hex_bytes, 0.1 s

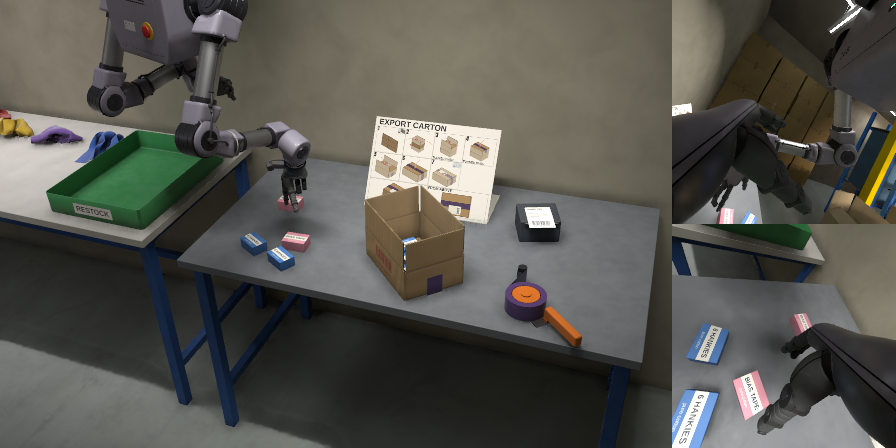R -209 1126 1904, 6 96 -27, -26 28 92, 95, tips 15 -8 124, 25 101 126, 5 103 125, -11 40 66, -27 38 59. L -446 819 2065, -5 18 -98, -90 42 12, 96, tips 15 12 123, 26 -104 125, 5 -107 125, -16 -107 121, -40 -102 103. Base. Camera 2043, -4 54 84, 100 7 0

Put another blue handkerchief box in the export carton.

91984885B7D27F872401D800800800800800800800800800800800800800800800800800800800800800000800800800800800800800800800800800800800800800800800800
